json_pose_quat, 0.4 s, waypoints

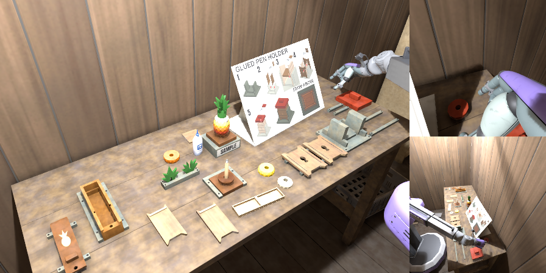R 833 -193 88, 24 56 -79, 92 -40 0, 46, tips 15 3 122, 16 92 122, 6 36 86, -8 31 78, -18 32 70. Base. Camera -182 705 756, 75 -23 -62, -29 -96 -1
{"arm": {"position": [0.833, -0.193, 0.088], "rotation": [0.179, -0.791, -0.519, -0.268], "gripper": 0.046, "thumb": [0.015, 0.003, 0.122], "index": [0.016, 0.092, 0.122], "middle": [0.006, 0.036, 0.086], "ring": [-0.008, 0.031, 0.078], "little": [-0.018, 0.032, 0.070]}, "base": [0.000, 0.000, 0.000]}

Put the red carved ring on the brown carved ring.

{"arm": {"position": [0.867, -0.201, 0.066], "rotation": [0.180, -0.787, -0.524, -0.273], "gripper": 0.047, "ring": [-0.008, 0.031, 0.077]}}
